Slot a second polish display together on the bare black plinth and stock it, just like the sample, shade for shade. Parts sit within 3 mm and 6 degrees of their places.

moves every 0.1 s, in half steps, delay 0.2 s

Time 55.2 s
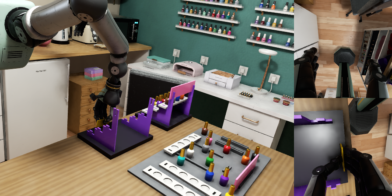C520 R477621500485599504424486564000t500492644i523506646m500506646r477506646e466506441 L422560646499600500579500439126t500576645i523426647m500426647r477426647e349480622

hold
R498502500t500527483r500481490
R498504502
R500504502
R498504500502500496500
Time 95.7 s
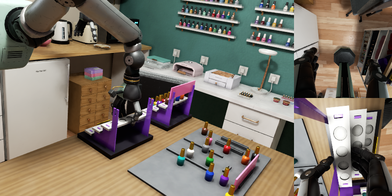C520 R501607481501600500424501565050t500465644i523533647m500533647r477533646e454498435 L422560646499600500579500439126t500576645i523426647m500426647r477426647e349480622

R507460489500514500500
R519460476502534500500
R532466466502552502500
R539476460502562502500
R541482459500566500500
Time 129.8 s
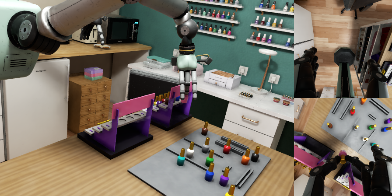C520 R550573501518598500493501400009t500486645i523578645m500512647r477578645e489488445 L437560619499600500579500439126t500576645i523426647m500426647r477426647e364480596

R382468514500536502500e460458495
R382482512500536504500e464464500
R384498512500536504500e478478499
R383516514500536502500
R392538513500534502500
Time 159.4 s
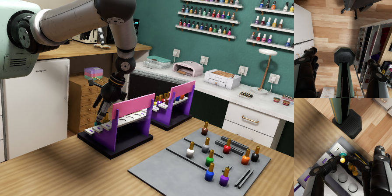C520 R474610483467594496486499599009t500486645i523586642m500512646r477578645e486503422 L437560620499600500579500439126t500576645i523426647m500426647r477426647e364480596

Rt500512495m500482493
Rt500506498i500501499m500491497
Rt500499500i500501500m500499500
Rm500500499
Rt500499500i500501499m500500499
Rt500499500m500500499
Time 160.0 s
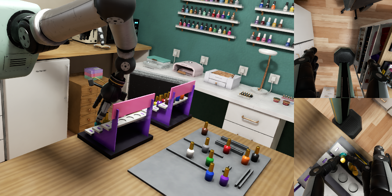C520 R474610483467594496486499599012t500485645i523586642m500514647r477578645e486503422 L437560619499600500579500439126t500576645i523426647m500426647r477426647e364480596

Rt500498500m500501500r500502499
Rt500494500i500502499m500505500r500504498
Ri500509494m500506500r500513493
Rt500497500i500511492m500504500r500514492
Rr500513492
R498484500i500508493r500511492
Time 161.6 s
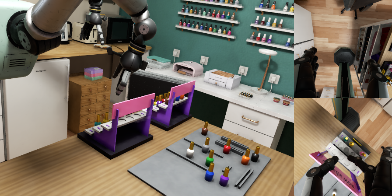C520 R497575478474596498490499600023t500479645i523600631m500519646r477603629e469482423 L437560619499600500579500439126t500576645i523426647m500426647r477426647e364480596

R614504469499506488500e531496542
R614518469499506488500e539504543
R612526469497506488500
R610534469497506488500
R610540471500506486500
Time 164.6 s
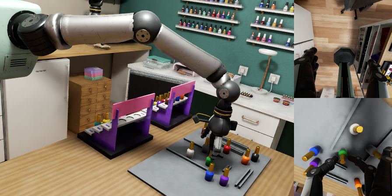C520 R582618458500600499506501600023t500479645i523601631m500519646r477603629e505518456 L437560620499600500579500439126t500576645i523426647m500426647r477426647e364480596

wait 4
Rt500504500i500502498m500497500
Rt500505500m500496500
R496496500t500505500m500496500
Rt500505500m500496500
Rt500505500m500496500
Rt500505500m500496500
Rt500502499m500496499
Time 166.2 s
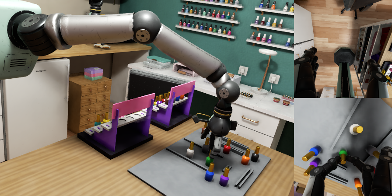C520 R582618458500600499506501600009t500486645i523595636m500513646r477599632e505518456 L437560620499600500579500439126t500576645i523426647m500426647r477426647e364480596

Ri500499501m500481492r500493504
Rr500493504
Ri500498501r500496503
R494484501
R494464501
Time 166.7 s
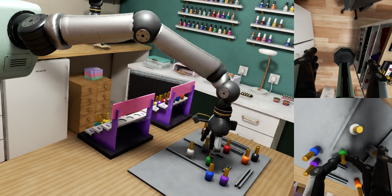C520 R582618458500600499506501600009t500487644i523590639m500513646r477586642e505518456 L437560619499600500579500439126t500576645i523426647m500426647r477426647e364480596

R483438508i500497502
R464416516i500496502
R446404528
R433406534
R425410537i500497501e455426472
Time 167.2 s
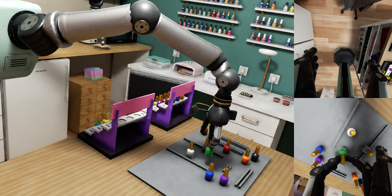C520 R577604461501600499506501600009t500487644i523585642m500513646r477589640e500504451 L437560620499600500579500439126t500576645i523426647m500426647r477426647e364480596

R421414541e453432474
R416420542i500496502e454442476
R414426544i500496502e454450476
R410430548e454456478
R406434549e456460481
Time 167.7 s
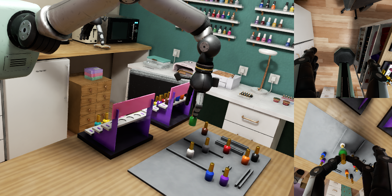C520 R557581471501600499506501600009t500487644i523580644m500513646r477589640e486487441 L437560619499600500579500439126t500576645i523426647m500426647r477426647e364480596

R403440551e460466483
R399448554502500502500e463472486
R397462556
R395476556
R395500556
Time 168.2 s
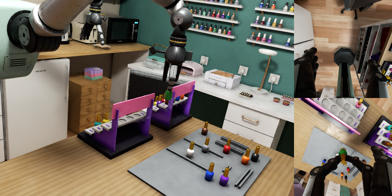C520 R531566485501600499506501600009t500487644i523578645m500513646r477589640e474478434 L437560619499600500579500439126t500576645i523426647m500426647r477426647e364480596

R399530554
R414560546
R435588535500500502500
R457602521e546536518
R475606511
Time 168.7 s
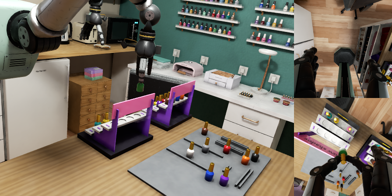C520 R507574498501600499506501600009t500487644i523578645m500513646r477589640e478483432 L437560619499600500579500439126t500576645i523426647m500426647r477426647e364480596

R485592504
R492568499
R494540497
R496514500500502498500
hold
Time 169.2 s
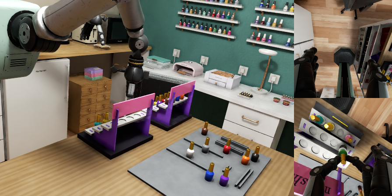C520 R502598500500600499506501600009t500487644i523578645m500513646r477589640e488492436 L437560620499600500579500439126t500576645i523426647m500426647r477426647e364480596

hold
hold
R498500498502498500500
R497506496506498499500
R494508497510498497500
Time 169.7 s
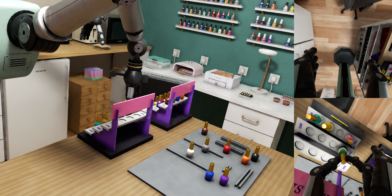C520 R502599500501600499507501600009t500487644i523578645m500513646r477589640e488492435 L437560620499600500579500439126t500576645i523426647m500426647r477426647e364480596

R494506499
R496506500
R498508500
R498506500
hold
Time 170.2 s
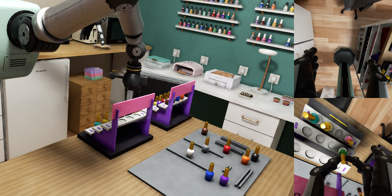C520 R502602500502600504506496600009t500487644i523578645m500513646r477589640e488496432 L437560619499600500579500439126t500576645i523426647m500426647r477426647e364480596

R496500498
hold
hold
hold
hold
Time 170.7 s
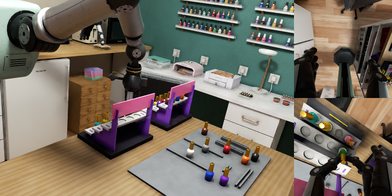C520 R502603500502600504506496600009t500487644i523578645m500513646r477589640e488496432 L437560619499600500579500439126t500576645i523426647m500426647r477426647e364480596

Rt500509496m500485493
Rt500504499m500494498
Rt500499500m500501500
hold
Rt500499500
Rt500499500m500500499
Rt500497500m500502500
Rt500494500i500507496m500505500r500504497
Ri500514492r500509494
Ri500516491m500503500
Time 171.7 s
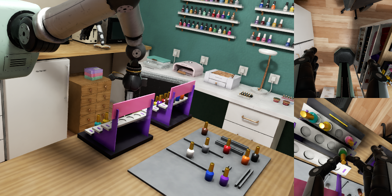C520 R502603500502600504506496600015t500483645i523578645m500516646r477589640e488496432 L437560620499600500579500439126t500576645i523426647m500426647r477426647e364480596

R498496500i500516490m500501500r500505496
R498480500i500511491r500508494
R498458500i500507494
R498432498i500505496
R502410496r500503498
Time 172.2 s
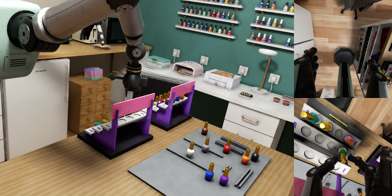C520 R502600500502600504506496600023t500479645i523598633m500520646r477599633e487494431 L437560620499600500579500439126t500576645i523426647m500426647r477426647e364480596

R520402488
R539408478
R564432467e473468505
R584460456498500502500r500502498
R592492451r500502498
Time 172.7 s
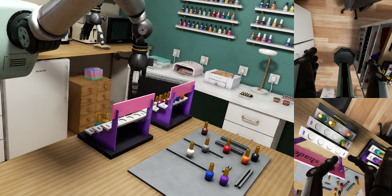C520 R509577497502600504506496600023t500479645i523603629m500520646r477601630e476485427 L437560619499600500579500439126t500576645i523426647m500426647r477426647e364480596

R594514451496500500500
R592532451
R588542452
R582550453498500500500
R580556455496500500500
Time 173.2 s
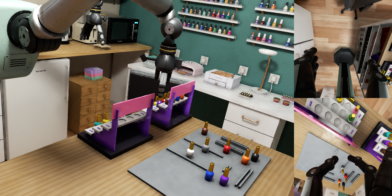C520 R535579484500600502506498600023t500479645i523603629m500520646r477601631e482487432 L437560620499600500579500439126t500576645i523426647m500426647r477426647e364480596

R577562459
R575566459e544538539
R567570462498500498500
R558570467
R539560478
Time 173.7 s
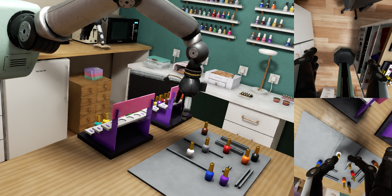C520 R557596472499600500505500600023t500479645i523603629m500520646r477601631e493497442 L437560620499600500579500439126t500576645i523426647m500426647r477426647e364480596

R520546488
R506524497
R498506500
hold
hold
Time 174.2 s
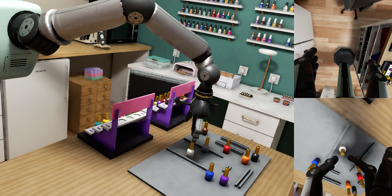C520 R565608468500600500505500600023t500479645i523603629m500520646r477601631e498504445 L437560619499600500579500439126t500576645i523426647m500426647r477426647e364480596

R496508500498502500500
R498518498
R498528498498500498500
R496534498
R494530499
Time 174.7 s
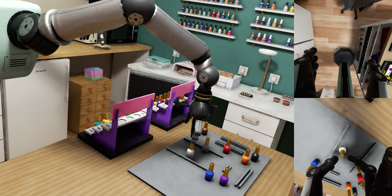C520 R565611468500600499506501600023t500479645i523603629m500520646r477601631e499506445 L437560620499600500579500439126t500576645i523426647m500426647r477426647e364480596

R496520500
R496510500
hold
hold
hold
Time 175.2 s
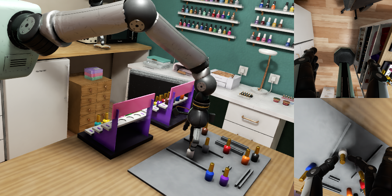C520 R565618468501600498506502600023t500479645i523603629m500520646r477601631e500509445 L437560619499600500579500439126t500576645i523426647m500426647r477426647e364480596

Rt500503500m500497500r500502498
Rt500505500m500496500
Rm500496500
Rt500505500m500496500
Rt500505500m500496500
Rt500505500m500496500
Rt500501500m500499500
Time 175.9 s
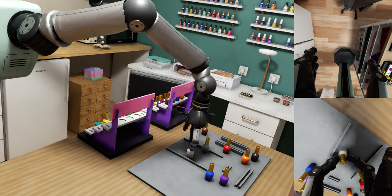C520 R565618468501600498506501600014t500484645i523603629m500515646r477600631e500509445 L437560620499600500579500439126t500576645i523426647m500426647r477426647e364480596

Rt500505498i500499501m500491497r500501499
Rt500509496i500495504m500484493r500498502
Rt500512494i500492506m500481491r500495504
Rr500493505
Rt500513495i500494505m500481492r500493505
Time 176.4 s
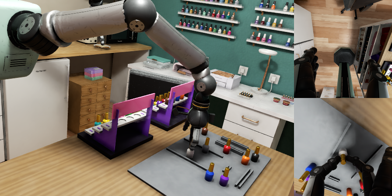C520 R565618468501600498506501600010t500486645i523599632m500513646r477598633e500509445 L437560620499600500579500439126t500576645i523426647m500426647r477426647e364480596

Rt500512495i500493504r500493505
Ri500493504r500493504
Ri500493504m500481491r500494504
R496484500i500493504r500496502
R496464500i500493504r500496502
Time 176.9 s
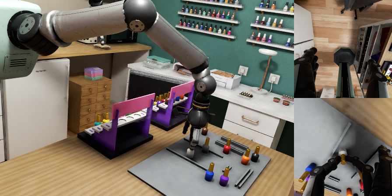C520 R565618468501600498506501600009t500486644i523588639m500513646r477587641e500509445 L437560619499600500579500439126t500576645i523426647m500426647r477426647e364480596

R490436503i500493504
R477410507i500494503r500496502
R462396512
R448394518
R435400522500500502500r500497501
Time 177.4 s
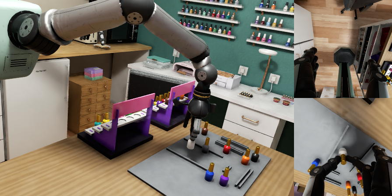C520 R562603469501600499506501600009t500486644i523579645m500513646r477582643e494498441 L437560620499600500579500439126t500576645i523426647m500426647r477426647e364480596

R426406525e454442484
R420412527e452446482
R412418530e450454480
R405428533e452464478
R399436536502500502500e454470478
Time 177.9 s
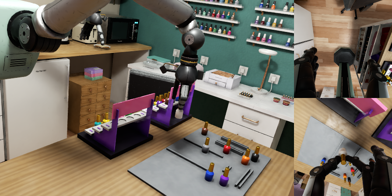C520 R544577475502600499506501600009t500486644i523578645m500513646r477578645e480484434 L437560620499600500579500439126t500576645i523426647m500426647r477426647e364480596

R393450540e458478477
R388468541e466488478
R391496539e483500478
R395526538
R407558533
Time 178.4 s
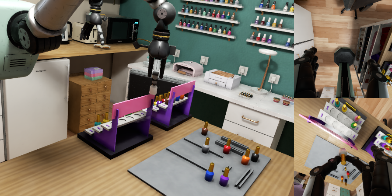C520 R516565485502600499506501600009t500486644i523578645m500513646r477578645e469479426 L437560619499600500579500439126t500576645i523426647m500426647r477426647e364480596

R426586525
R449600518
R469604510
R479594506
R488570501
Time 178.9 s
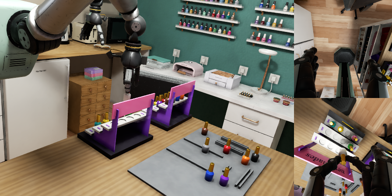C520 R497585492501600499506501600009t500486644i523578645m500513646r477578645e479490425 L437560619499600500579500439126t500576645i523426647m500426647r477426647e364480596

R492540499
R496514500
hold
hold
hold
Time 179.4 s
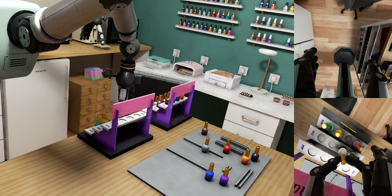C520 R495599492501600499506501600009t500486644i523578645m500513646r477578645e484495426 L437560619499600500579500439126t500576645i523426647m500426647r477426647e364480596

hold
hold
R498498498
hold
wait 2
R496500500
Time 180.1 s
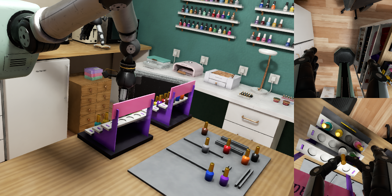C520 R496599492501600499506500600009t500486644i523578645m500513646r477578645e484495426 L437560619499600500579500439126t500576645i523426647m500426647r477426647e364480596

R496504498502500498500
R496508498504502498500
R498508500
R498508498500500500500
R496508498
R496506500
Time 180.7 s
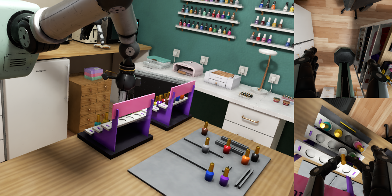C520 R496601492501600501507499600009t500486644i523578645m500513646r477578645e485497425 L437560619499600500579500439126t500576645i523426647m500426647r477426647e364480596

hold
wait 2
Rt500506498m500490496
Rt500499500m500499500
Rm500501500
hold
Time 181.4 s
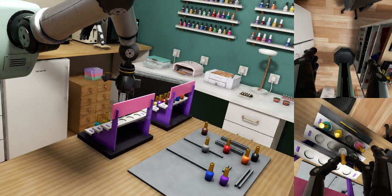C520 R496602492501600501507499600011t500485645i523578645m500514647r477578645e485498425 L437560619499600500579500439126t500576645i523426647m500426647r477426647e364480596

Rt500499500m500501500
hold
Rt500495500i500502499m500504500r500502499
Rt500495500i500513493r500512493
Ri500514492r500516491
Ri500516490r500516490
Ri500513491r500513491
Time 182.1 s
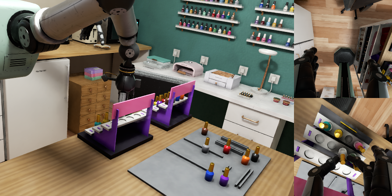C520 R496602492501600501507499600020t500481645i523585642m500518647r477585642e485498425 L437560619499600500579500439126t500576645i523426647m500426647r477426647e364480596

Ri500510493r500509493
R498488500i500506495
R498466500i500503497e484478500
R500438498500498500500e468462494
R505410495500494502500r500501499
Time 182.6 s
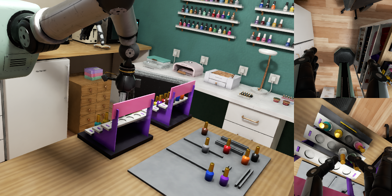C520 R496601492501600501507499600022t500479645i523601631m500519647r477601630e483496425 L437560619499600500579500439126t500576645i523426647m500426647r477426647e364480596

R522400483500484504500i500502498
R548408467501470506500
R572430452499456508500
R587456442497446510500i500503498
R594478437497440510500i500505495
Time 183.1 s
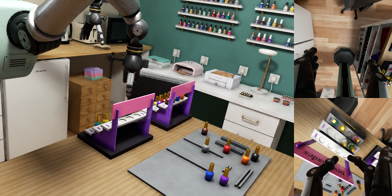C520 R504578487498600501490498599022t500479645i523598634m500519647r477602629e471485422 L437560619499600500579500439126t500576645i523426647m500426647r477426647e364480596

R596494435495438507500i500504496e521468563
R594506435493438507500i500503497e531474576
R594516435491438505500e542488584
R592522436491440505500e552512573
R594528437491440505500e556526567
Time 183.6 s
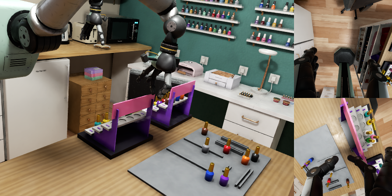C520 R530575470489599493438499578022t500479645i523602630m500519647r477602629e477478438 L437560620499600500579500439126t500576645i523426647m500426647r477426647e364480596

R590534438492440503500
R590538436490440501500
R588540440490442501500
R586544440488442499500
R584550441488442497500
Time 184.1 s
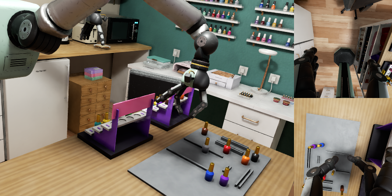C520 R557584453492597479406499533022t500479645i523602629m500519647r477602629e491487456 L437560619499600500579500439126t500576645i523426647m500426647r477426647e364480596

R582554441490444497500
R579558443490446497500
R575562446490450497500
R558558456495460495500
R536550472497474496500
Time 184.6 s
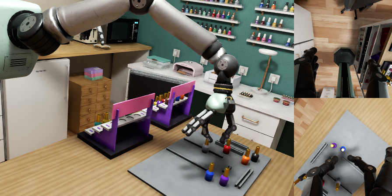C520 R581598438505595469402499482022t500479645i523602629m500519647r477602629e502504463 L437560619499600500579500439126t500576645i523426647m500426647r477426647e364479596

R516532486498486496500
R502514496
hold
hold
hold
